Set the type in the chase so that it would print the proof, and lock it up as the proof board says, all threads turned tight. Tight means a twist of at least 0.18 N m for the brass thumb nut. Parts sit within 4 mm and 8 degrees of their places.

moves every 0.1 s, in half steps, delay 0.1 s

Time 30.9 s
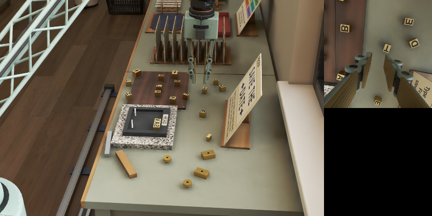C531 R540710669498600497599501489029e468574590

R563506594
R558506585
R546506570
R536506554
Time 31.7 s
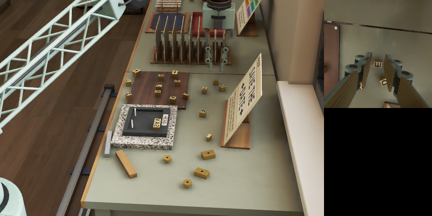C531 R553711689499600499599501488029e476603603

hold
R499508494
R500518488
R502528486
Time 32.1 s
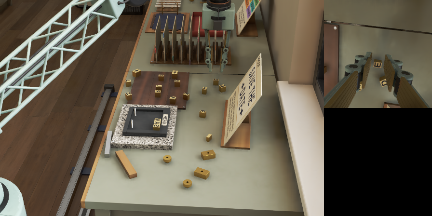C531 R553713688500600500599500488029e476601602

R500534484500498500500
R500534488
R499526494
R500516500
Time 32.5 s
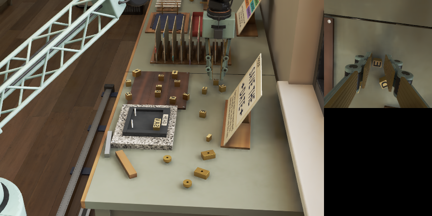C531 R553720685500600500599500489029e477601601

hold
R500504500
R500502500500500500483
hold
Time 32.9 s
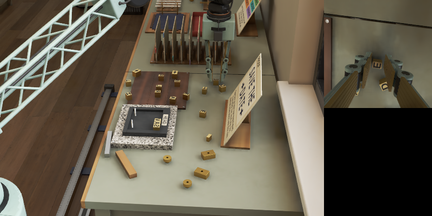C531 R553721685500600500599500489029e477602602

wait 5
R500500500500500500490
hold
hold
hold
hold
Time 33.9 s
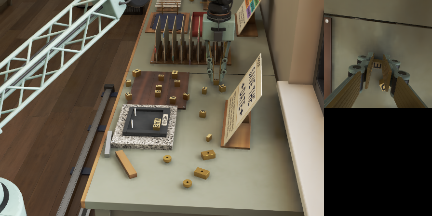C531 R553721685500600500599500489020e477602602

R498478500
R495458495
R480454472
R463470451
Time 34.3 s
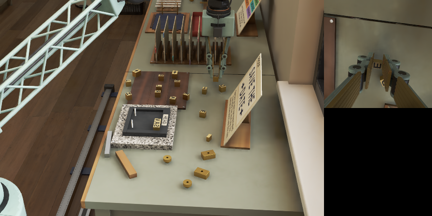C531 R551715683500600500599500489020e475595599

R446482429500498500500
R438486416
R430488405
R426488399
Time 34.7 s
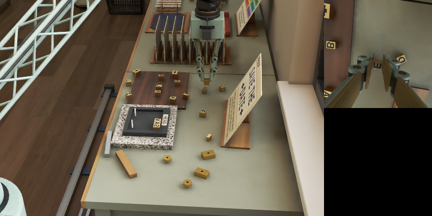C531 R538712665502600502599498490020e466570588

R423490397
R423490397
R425490395
R425490395
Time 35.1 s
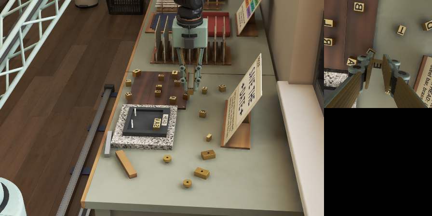C531 R522710643502600502599498490020e457551574

R423490397495498505500
R423490397
R426490399
R428492403
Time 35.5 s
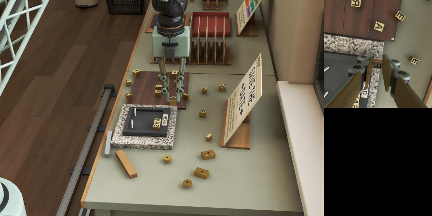C531 R505708620502600502600498491020e447536562

R441494421
R460494445
R480498472
R495500491
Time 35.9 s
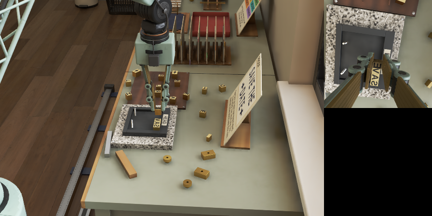C531 R495706607501600501600499491020e442530554

hold
hold
hold
hold
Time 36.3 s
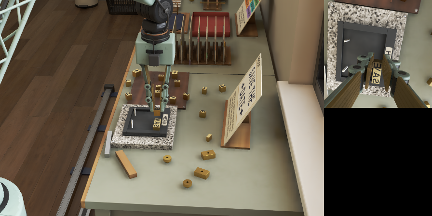C531 R496707607500600500600500491020e442531555

R500514500
R500526500
R500530502
R500524500
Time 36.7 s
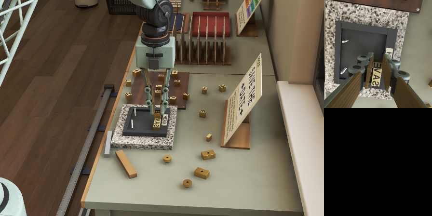C531 R495711607500600500600500491020e444533557

R500518500
R502512498
R503506495
R505504495
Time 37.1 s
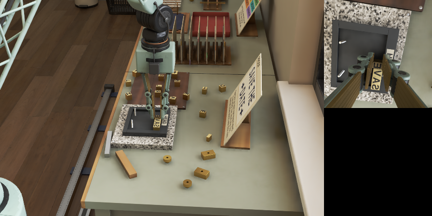C531 R496714607500600500600500491020e446534558

R503500495
R502500498
hold
hold
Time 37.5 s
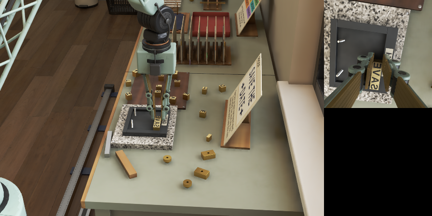C531 R496714606500600500600500491020e446534558

R502500498500500500510
R502500498500500500509
hold
hold
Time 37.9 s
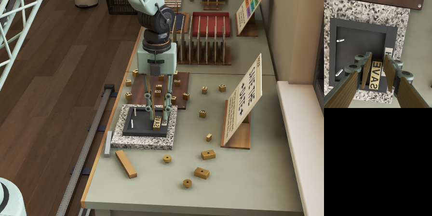C531 R496714606500600500600500491029e447534558

hold
hold
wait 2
R500480500
R504464497500496500500
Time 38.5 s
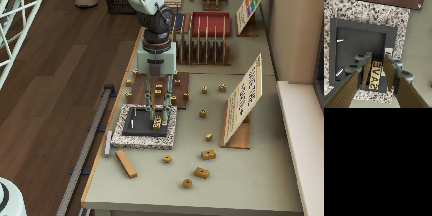C531 R496713606500600500600500491029e446533557

R519466491500482500500
R538486483500466500500
R557500474500450500500
R568506466500438500500
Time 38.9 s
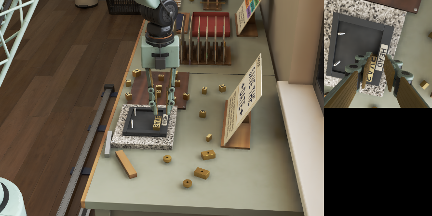C531 R502708604500600500600500509029e448532553

R576508463498432500500
R576508463500432498500
R576506465500432498500
R576508463499430496500
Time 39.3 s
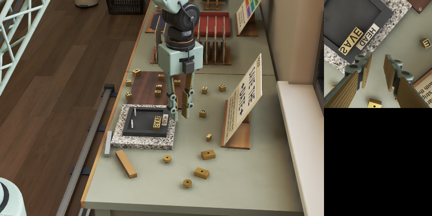C531 R520710595499600500579501562029e458537549

R570508466499436496500
R551504475499452496500
R532504485499470496500
R513500494
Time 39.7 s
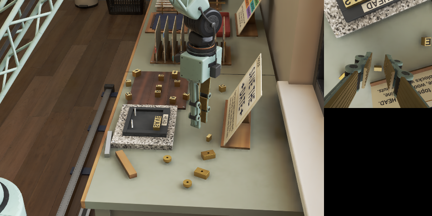C531 R532711590499600501550500586029e465540546

R504500497498498498500
hold
R500500500500500498500
hold
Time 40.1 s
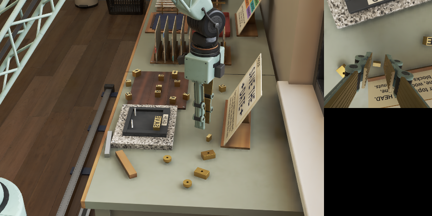C531 R533711589500600500549500587029e465540546

hold
R508520497
R515540492
R515548492
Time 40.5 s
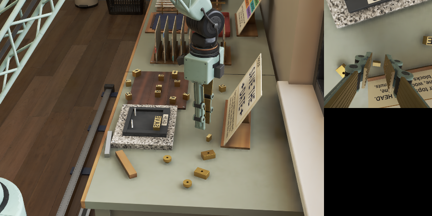C531 R534715588500600500549500587029e467542547

R507538495
R502522498
R500512500
hold
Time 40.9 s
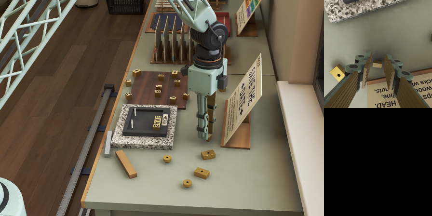C531 R535721588500600500549500587029e471546548

hold
hold
R500500500500500500483
R500500500
hold
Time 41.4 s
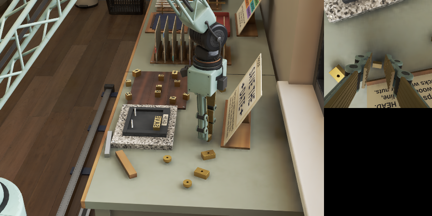C531 R535721588500600500549500587021e471546548

hold
hold
hold
R500482500
R496464501500502500500
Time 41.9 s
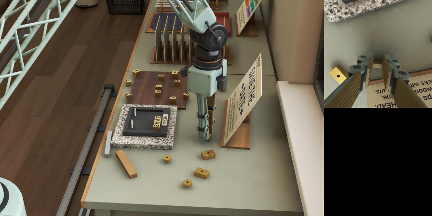C531 R535721588500600500549500587020e470545548

R482456500500512500500
R464464501500522500500
R438468502500538500500
R418472505498554502500
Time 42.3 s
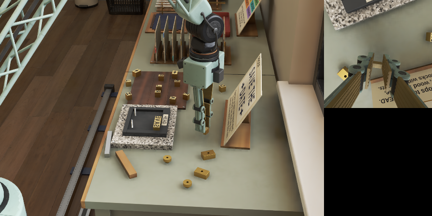C531 R527712588501600501564499577020e462537546

R409478516498562502500
R411482530499564504500
R420486547501564504500
R430492562501564504500
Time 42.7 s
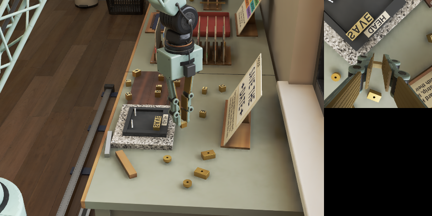C531 R510708593502600500590498544020e449531548

R441496571501562504500
R451498571501556504500
R464500559503544504500
R477502541504528501500
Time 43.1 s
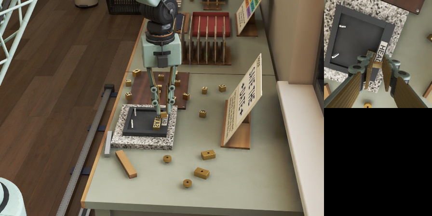C531 R497707608501600498600499498020e443531556

R489500524504516501500
hold
hold
hold
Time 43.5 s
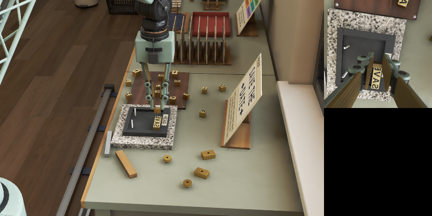C531 R496707611500600500600500491020e442532557

R500502500
R500514500
R500526500
R500530500
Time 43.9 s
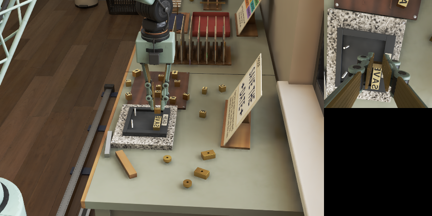C531 R496709611500600500600500491020e444533558

R500524500
R502516500
R502512498
R503508495
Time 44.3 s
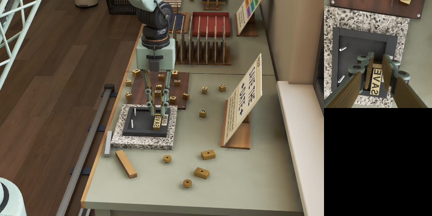C531 R496714611500600500600500491020e446535560

R505504493
hold
R502500498
hold
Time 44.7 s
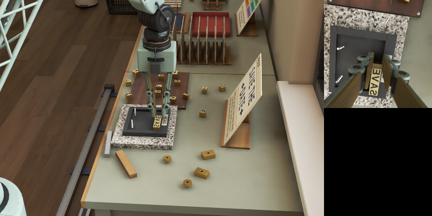C531 R497714610500600501600500491020e446535560

hold
R500500500500500500500
hold
hold
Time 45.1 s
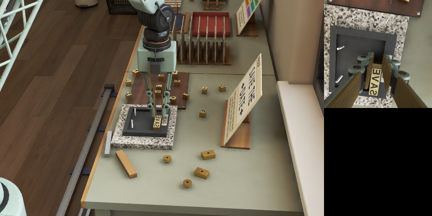C531 R497714610500600501600500491020e446535560

hold
R500500500
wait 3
R502500500500500500510
R502500500500500500509
hold
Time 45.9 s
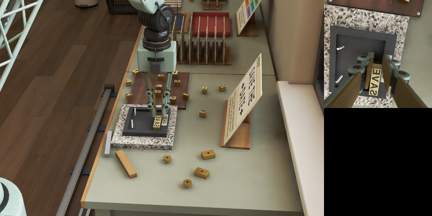C531 R497714610500600500600500491023e447535560

R500500500
hold
hold
R500496500
R500482500
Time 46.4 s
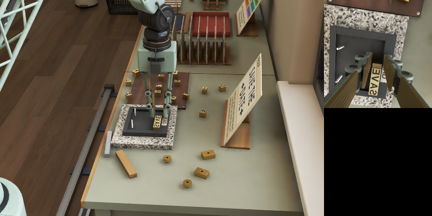C531 R497714610500600500600500491029e446535560

R502468502500502500500
R512470511500512500500
R526480525498524500500
R542494545498542500500
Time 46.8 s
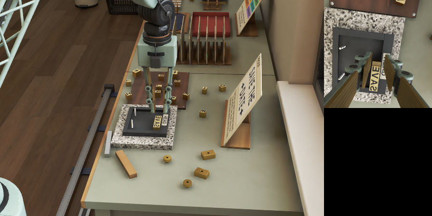C531 R499708613500600500598500482029e445534559

R557500561500556500500
R566506572500568500500
R571506577502572500500
R574506581502574498500
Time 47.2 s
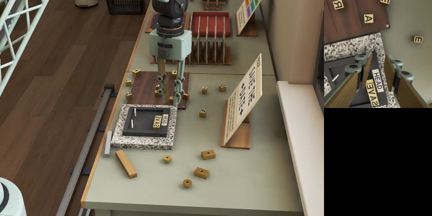C531 R511708625499600499582500443029e453543567

R573506579502574498500
R573506579503574495500
R573506579503576495500
R574506581503576495500
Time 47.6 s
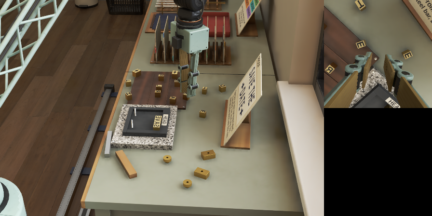C531 R529709645499600498532499405029e462557577

R573508579503574495500
R566506572503566495500
R557504561503556495500
R542504545504542497500
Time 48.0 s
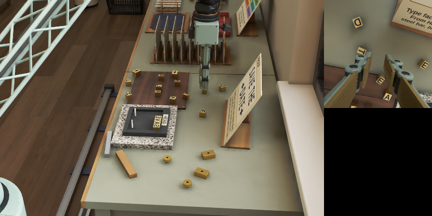C531 R543710660499600498482498402029e470572586

R526504529504526497500
R514502514503512495500
hold
R500500500
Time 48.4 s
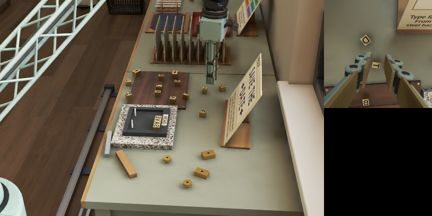C531 R546711664499600499470499405029e472577588

hold
R498502500502500500500
R492510503
R484520504
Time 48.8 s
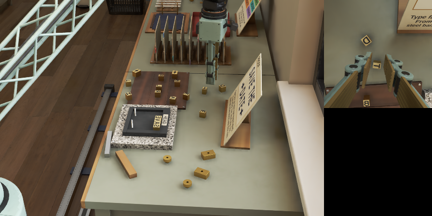C531 R546711664500600500470500405029e471576588

R481532507
R482538504
R490534503500502500500
R498522500
